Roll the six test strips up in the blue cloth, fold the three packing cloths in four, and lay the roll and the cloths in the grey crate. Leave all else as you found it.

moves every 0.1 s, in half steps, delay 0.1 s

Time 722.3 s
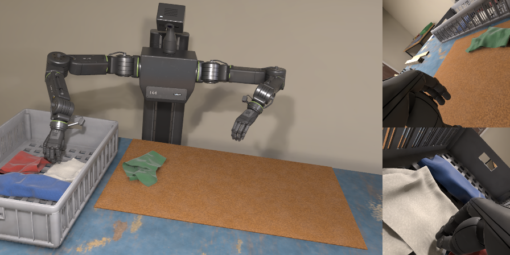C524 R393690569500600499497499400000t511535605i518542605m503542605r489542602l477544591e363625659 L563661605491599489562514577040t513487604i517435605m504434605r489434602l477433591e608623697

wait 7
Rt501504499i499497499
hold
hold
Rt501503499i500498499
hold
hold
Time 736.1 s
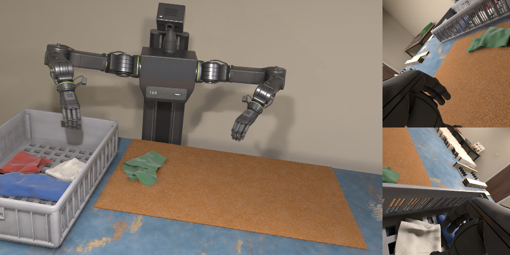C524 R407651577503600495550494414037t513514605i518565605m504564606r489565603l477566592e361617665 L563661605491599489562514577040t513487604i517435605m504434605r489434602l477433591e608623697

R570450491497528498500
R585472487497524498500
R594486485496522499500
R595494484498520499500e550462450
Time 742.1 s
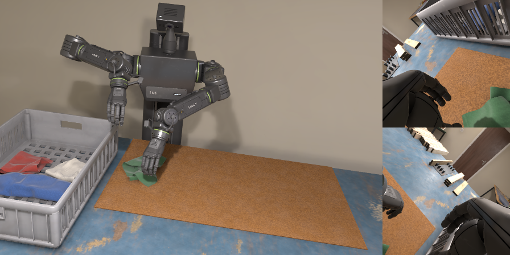C524 R451642568501599490513490401037t513514605i518565605m504564606r489565603l477566592e387600643 L480682558500600500534500594035t513484604i517436605m504437605r489436602l477434591e538623635

hold
L503506507500496500500t500499500i500501500m500501500r500502500l500502500
L502514511499492502500i500500501m499500500r500505500l500504500
L501522513499488502500t500494500i500503500m500501500
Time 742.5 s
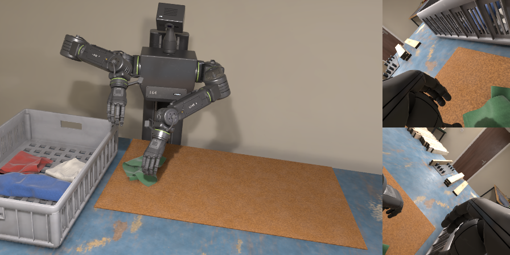C524 R451642568501599490513490401037t513514605i518565605m504564606r489565603l477566592e387600643 L481682558500600500533500594035t513484604i517437605m504437605r489436602l477435591e538622636

L501524513500486500500t500499500i500502500m500502500r500502500
L498526513500488500500t500497500i500503499m500501500r500501500
L500526514500488500500t501490498i500507499m500504500
L499526512t500500501i500501500m500500501
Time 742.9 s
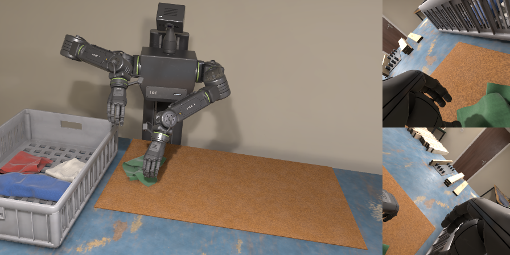C524 R451642568501599490513490401037t513514605i518565605m504564606r489565603l477566592e387600643 L481686560500600500526500596030t513481604i517439605m503438605r489440602l477438591e537622635

L501526508500494500500t500493499i500504500m500503500
L501528506500496500500t499504501i500498501m500501500
L502528504
L502524504i500498500
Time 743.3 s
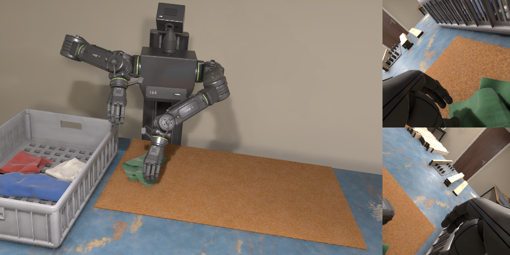C524 R451642568501599490513490401037t513514605i518565605m504564606r489565603l477566592e387600643 L480691561500600500522500598021t513476604i517443605m503441605r489441602l477438591e537624635

L502520504
hold
hold
L502500501
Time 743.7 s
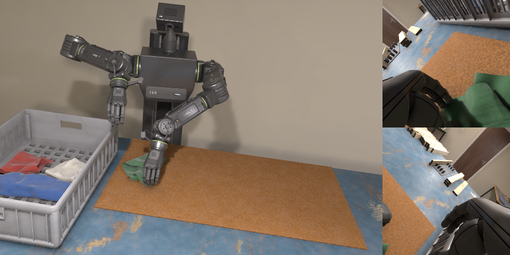C524 R451642568501599490513490401037t513514605i518565605m504564606r489565603l477566592e387600643 L480695561500600500522500598026t512480604i517441605m503441605r489441602l477438591e536626635

Lt500501500
hold
Lt500497500i500502500m500503500r500503500l500503500
Lt500495500i500505500m500505500r500505500l500505500
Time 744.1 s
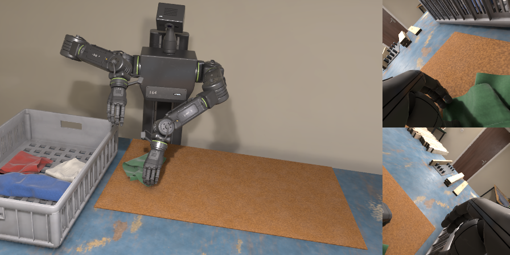C524 R451642568501599490513490401037t513514605i518565605m504564606r489565603l477566592e387600643 L480695561500600500522500598027t512480604i517441605m503441605r489441602l477438591e536627635

Lm500505500r500505500l500505500
Lt500495500i500505500m500505500r500506500l500505500
Lt500496500i500505500m500505500r500506500l500505500
Lt500495500i500505500m500505500r500506500l500505500
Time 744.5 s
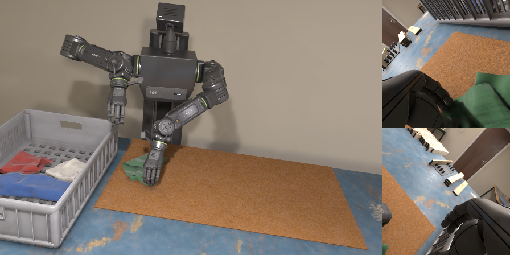C524 R451642568501599490513490401037t513514605i518565605m504564606r489565603l477566592e387600643 L480695561500600500522500598018t512476605i517446605m503446605r489446602l477444591e536627635

Lt500495500i500505500m500505500r500506500l500505500
Lt500495500i500505500m500505500r500506500l500504500
Lt501494500i500506500m500505500r500506500l500505500
Lt501494500i500506500m500506500r500506500l500505500
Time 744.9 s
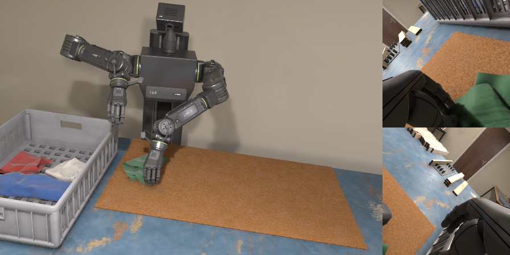C524 R451642568501599490513490401037t513514605i518565605m504564606r489565603l477566592e387600643 L480695561500600500522500598008t512472605i517451606m503452606r489454603l477450592e536627635

Lt501493499i500507499m500506499r500506499l500505500
Lt500493499i500507498m500506499l500505500
Lt500493499i500506498m500505499l500505500
Lt500494500i500503499m500502500r500501500
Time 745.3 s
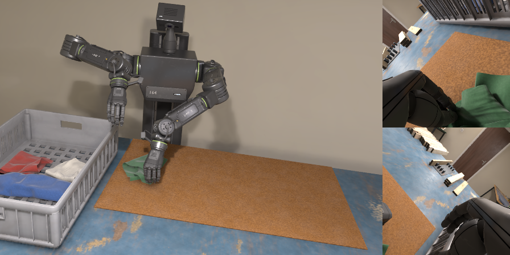C524 R451642568501599490513490401037t513514605i518565605m504564606r489565603l477566592e387600643 L480695561500600500522500598000t512468605i518457606m503458606r489461602l476456592e536627635

Lt501492498i499504499m500502499
Lt501489496i499506498m501504498l501501500
Lt501487496i499507497m501505498
hold
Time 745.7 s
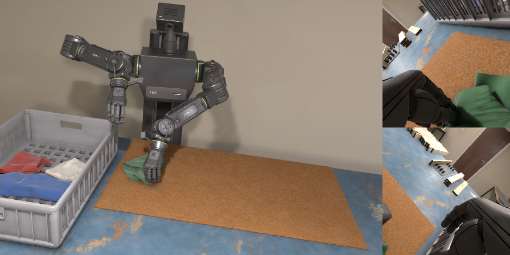C524 R451642568501599490513490401037t513514605i518565605m504564606r489565603l477566592e387600643 L480695561500600500522500598000t512465605i517459605m503460606r489462602l476460592e536627635

hold
hold
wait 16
L504488505t503484494i499509496m500505498
L510478507t504477490i498513494m500507497
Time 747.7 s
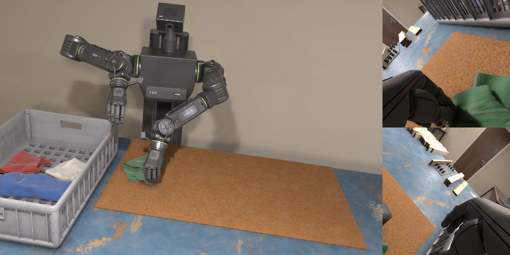C524 R451642568501599490513490401037t513514605i518565605m504564606r489565603l477566592e387600643 L480695561500600500522500598000t511463605i518459605m504461605r489462602l477460592e536627635

L516466509t504476489i498514494m501507496
L521462508500502500500e521472505
Re504496501 L529462508500504500500
L533466506500506500500t503479490
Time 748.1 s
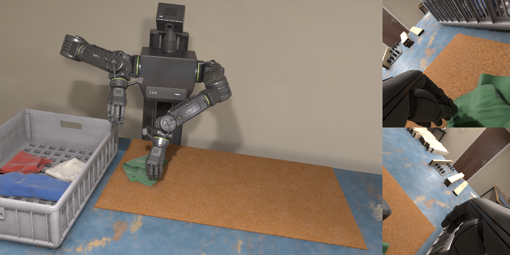C524 R451642568501599490513490401037t513514605i518565605m504564606r489565603l477566592e387600643 L482691562500600500522500598000t512460604i519460605m505461606r489462602l477460592e539623635

L537470507500508500500
L537476507500508500500t500503500i498498500m498497499r500496500l500497500
L533480506500508500500l500496500
L527484504500506500500m498497500
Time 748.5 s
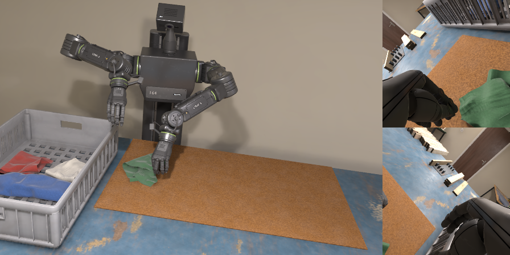C524 R451642568502599490513490401037t513514605i518565605m504564606r489565603l477566592e388599644 L488686562500600500526500597000t513460604i519459605m505461605r489461602l477459592e545619637

Lt502489496i499509497m499502499
L508496503t501493497i500507498m499501500
Lt501501500i500503500m499499501
Lt500505501i499500500m500498501
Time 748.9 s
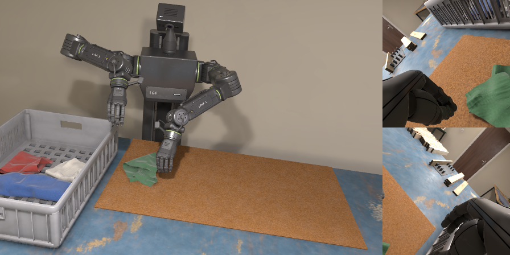C524 R451642568501599490513490401037t513514605i518565605m504564606r489565603l477566592e388599644 L491684563500600500529500596000t511459603i519458606m503459605r489458602l477456592e549618638

Li500499500m500498501
Lt500501500i500501500
hold
Lt500501500
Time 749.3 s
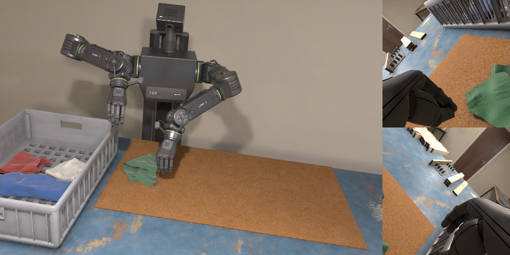C524 R451642568501599490513490401037t513514605i518565605m504564606r489565603l477566592e388599644 L491684563500600500528500596000t511461603i519457606m503459605r489458602l477456592e549618638

hold
Lt500501500
Lt500500499
Lm499499500
Li500502499
L499498502500498500500t500501500i500501500m499497501r500498500l499499500
L490500497500494500500t500511502i501492502m499490502r500491501l499493501
L483502493500488500500t500522502i501481502m498480503r500485501l499483501
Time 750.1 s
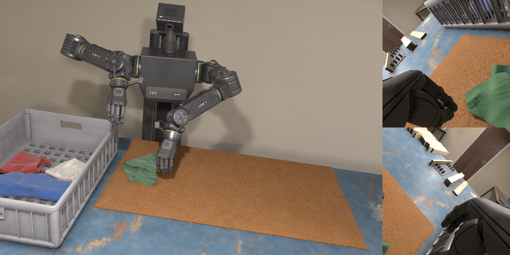C524 R451642568501599490513490401037t513514605i518565605m504564606r489565603l477566592e388599644 L491684563500600500528500596000t511462602i519457606m502458605r489457602l477455592e548618638

L475504490500486500500t500524501i500480501m500482501r500484500l500481500
L475504487500484500500t500517500i499485499m501487499r501489499
L474504489500484500500m502492498r500491499l501492499
L474504489498482499500t501502500i499496498r500494500
